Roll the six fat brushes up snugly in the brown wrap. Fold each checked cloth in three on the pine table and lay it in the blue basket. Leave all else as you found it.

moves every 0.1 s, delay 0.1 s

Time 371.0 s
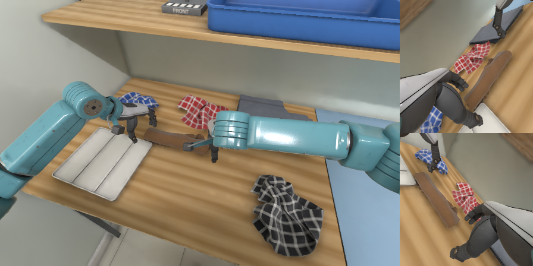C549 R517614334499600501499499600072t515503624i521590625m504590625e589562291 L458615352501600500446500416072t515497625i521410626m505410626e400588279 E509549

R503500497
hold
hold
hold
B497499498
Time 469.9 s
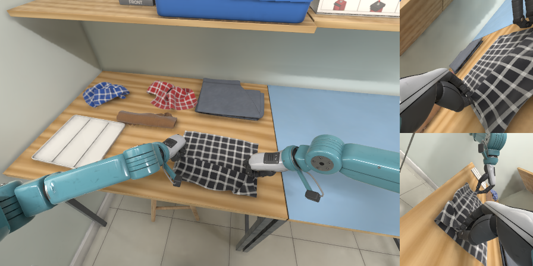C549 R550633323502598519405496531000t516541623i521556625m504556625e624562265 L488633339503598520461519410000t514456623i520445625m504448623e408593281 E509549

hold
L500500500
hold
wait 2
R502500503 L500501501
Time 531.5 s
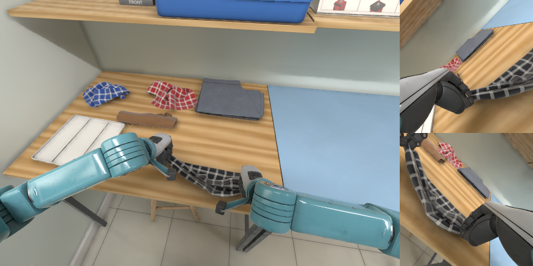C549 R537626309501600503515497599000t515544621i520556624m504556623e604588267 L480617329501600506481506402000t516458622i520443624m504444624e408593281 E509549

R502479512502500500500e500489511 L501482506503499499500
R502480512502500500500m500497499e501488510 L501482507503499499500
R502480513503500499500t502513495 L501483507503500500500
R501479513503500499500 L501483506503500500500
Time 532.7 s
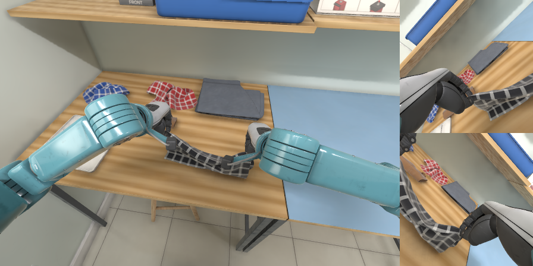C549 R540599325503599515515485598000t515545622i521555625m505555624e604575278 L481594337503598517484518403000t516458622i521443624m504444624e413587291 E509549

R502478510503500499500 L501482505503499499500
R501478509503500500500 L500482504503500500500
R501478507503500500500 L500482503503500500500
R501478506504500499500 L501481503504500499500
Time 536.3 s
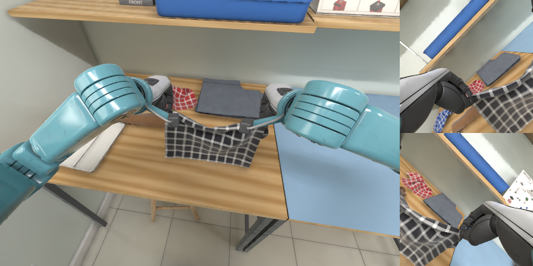C549 R547583334505596527515472595000t515544622i521555625m505555624e608567279 L484584344505596527485528405000t516458622i521443624m504444624e417584296 E509549

R505514511498500501500 L503516511
R504514513 L503514513499500501500
R503514514499500500500 L502514514499500501500
R503513515499500500500 L502513515499500500500
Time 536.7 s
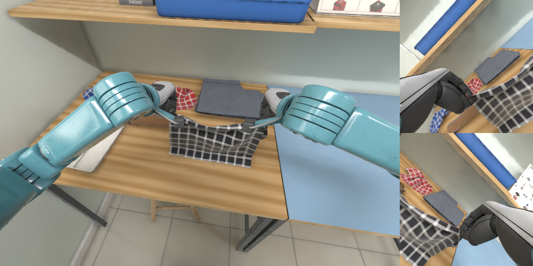C549 R549589339504597525515475596000t515544622i521555625m505555624e609569277 L485591349503597525485525404000t516458622i521443624m504444624e417585295 E509549

R502512516499500500500 L503512515499500500500
R502512516499500500500 L503511516498500500500
R502512516499500501500 L502511517
R502512517499500501500e497500502 L502512517499500500500
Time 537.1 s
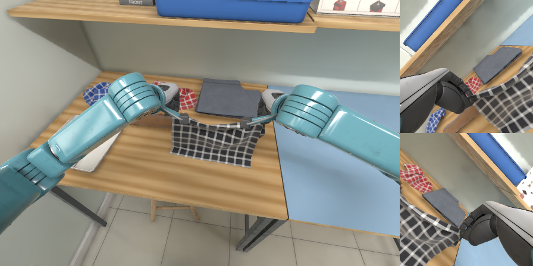C549 R550593345504597523515476596000t515544622i521555625m505555624e608571277 L486595355503597523485523404000t516458622i521443624m504444624e419586296 E509549

R503512517499500500500 L503512516
R503512516499500500500 L503511516499500500500
R503512516499500500500 L502511516
R502512516 L502511516e504498504
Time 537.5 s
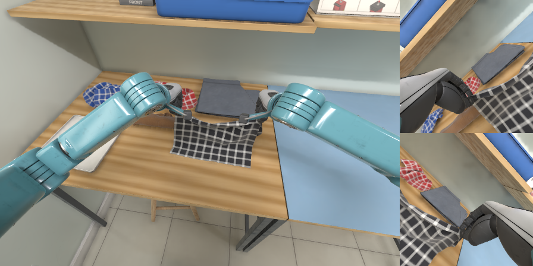C549 R551599353504598521515479597000t515544622i521555625m505555624e606571278 L487601363503598521485521403000t516458622i521443624m504444624e422586297 E509549

R502511515499500500500 L502510515500500500500
R502510513 L502509513
R502506510 L502507509499500500500
R501505506 L501505506
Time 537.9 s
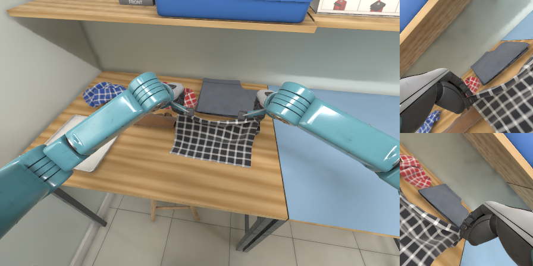C549 R552603358504598520515480597000t515544622i521555625m505555624e604572279 L488605368503598520485521403000t516458622i521443624m504444624e423586298 E509549

hold
hold
hold
L500500500
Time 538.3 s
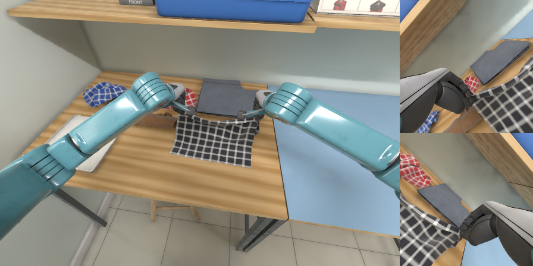C549 R552604359504598520515480597000t515544622i521555625m505555624e603572280 L488605369503598520485520403000t516458622i521443624m504444624e424586298 E509549

hold
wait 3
R499502500 L500502500
R499504499499501501500 L499504500500501500500
R498508498 L498507499499502500500
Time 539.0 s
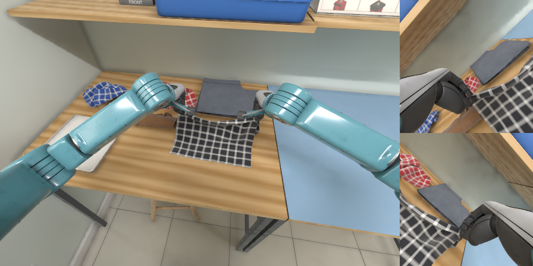C549 R552605359503598519516480597000t515544622i521555625m505555624e603573279 L488607369503598520484520403000t516458622i521443624m504444624e424586298 E509549

R498510497498501501500 L497509499498502501500
R497512495498501500500 L496511498498501501500
R497513494498502501500 L496512496498501501500
R497513493498502501500 L497512495498501500500
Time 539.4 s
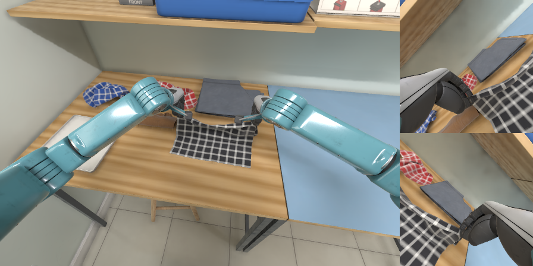C549 R550610357502599517518483597000t515544622i521555625m505555624e602575279 L486611368502599517482517403000t516458622i521443624m504444624e422587296 E509549

R498512492497501501500e500502498 L498512495497501500500
R498513491 L498512494497501500500
R498512491498500500500 L498512493498501501500
R498512491497501500500 L498512492498501501500
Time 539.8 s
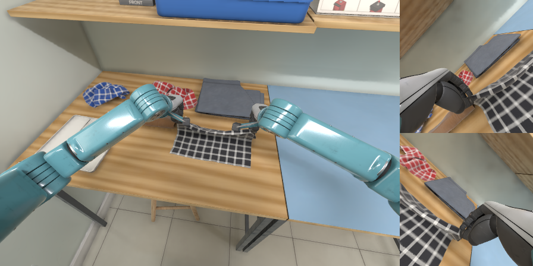C549 R550615353502599514519486597000t515545622i521555625m505555624e602577277 L485616365502599513481514403000t516458622i521443624m504444624e421588294 E509549

R498511491497501500500 L498511492497500500500
R498512490497500501500 L498511492497500500500
R499511489 L498510492498500501500
R499511489498500500500 L499511491498500501500
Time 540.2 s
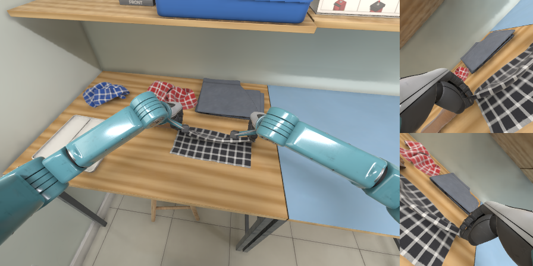C549 R549620349501599510519490598000t515545622i521555625m505555624e603579276 L485621362502600510481510402000t516458622i521443624m504444624e420590292 E509549

R498511489498500500500 L499511491498500500500
R498511490498500500500 L499511491498500500500
R498511490498500500500 L498510491498500500500
R498512489497500501500 L499510491498500501500
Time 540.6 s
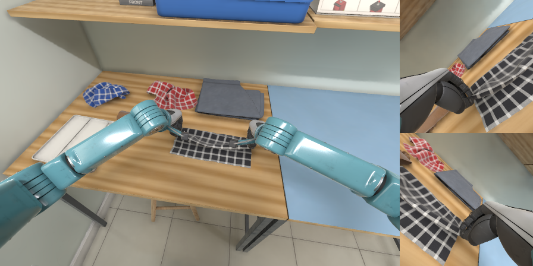C549 R548626344501600506519493598000t515545622i521555625m505555624e603582274 L484626357501600507481507402000t516458622i521443624m504444624e419592290 E509549

R498512489 L499511491498500501500
R499511490498500500500 L499511490498500500500
R499511490498500500500e502502497 L498510490498500500500
R498510491498500500500 L498509492498500500500
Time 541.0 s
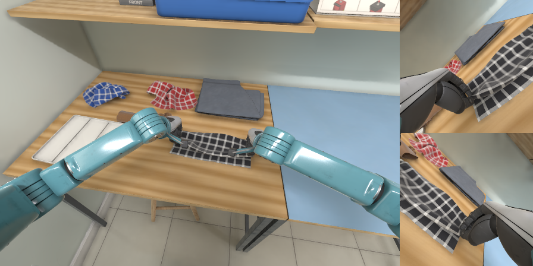C549 R547630339500600503519497598000t515545622i521555625m505555624e603584272 L483630353501600504481504402000t516458622i521443624m504444624e418594287 E509549

R499509492 L499509493
R499506494499500500500 L499507495499500500500
R500504496 L499504496
hold
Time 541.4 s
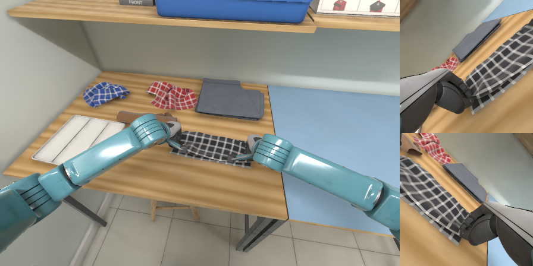C549 R547633337500600502519498598000t515545622i521555625m505555624e604585271 L483633351501600503481503402000t516458622i521443624m504444624e417595286 E509549

R500501499 L500501500
hold
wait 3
R500502499 L499501499
R500503498 L498502497
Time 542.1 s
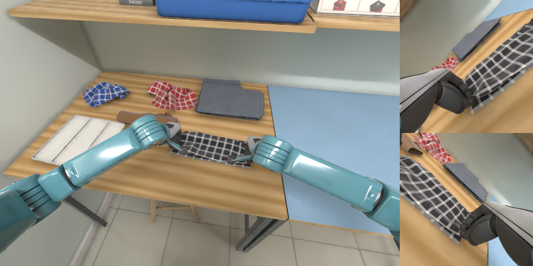C549 R547633336500600502519498598000t515545622i521555625m505555624e604585270 L483633351501600502481503402000t516458622i521443624m504444624e417595286 E509549

R501503498 L498503497499500501500e496498501
R501503498 L498503498
L499501499
hold
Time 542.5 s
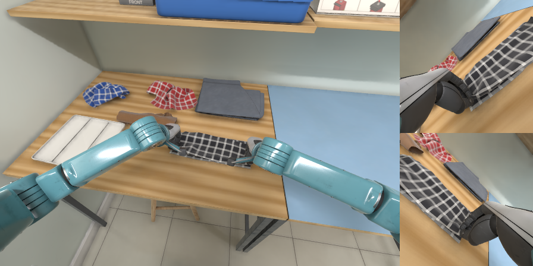C549 R547634336500600502520498598000t515545622i521555625m505555624e604585270 L482634350500600502481502402000t516458622i521443624m504444624e416594286 E509549

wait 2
Rt502510496i499490496m500498499 Lt501490496i499508497m500503498
Rt501498500i499499499m500504500 Lt500501500i500500499m500496500
Rt500485502i500510500m500512501 Lt499513502i500491501m500489501
Rt500480502i500513500m500514501 Lt499517502i500488501m500488501
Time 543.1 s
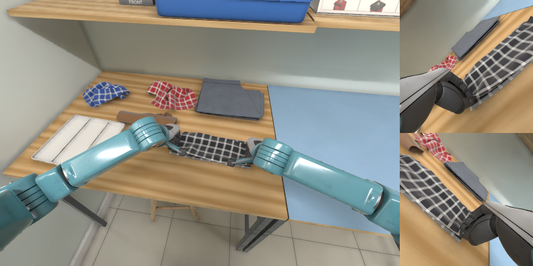C549 R547634336500600502519498598002t515541622i521557624m505559624e604585270 L482634350500600502481502402005t516461622i521441624m504440624e416594286 E509549

Rt500482502i500513501 Lt499516502i500489501m500491501
Rt500491501 Lt500508501
Ri500502500
hold
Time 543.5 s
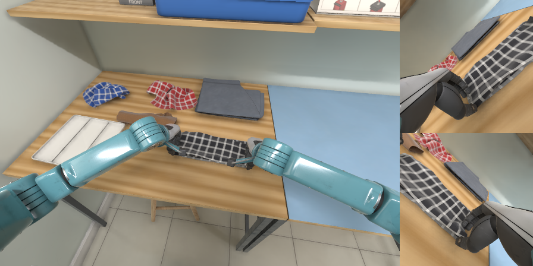C549 R547634336500600502519498598030t515524624i521570625m505570625e604585270 L482634350500600502481502402030t515476624i521430625m504431625e416594286 E509549

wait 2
R500497500 L500497500
R500493500 L500493500
R500487501499500500500 L500488502
R500484504 L501485504500500499500
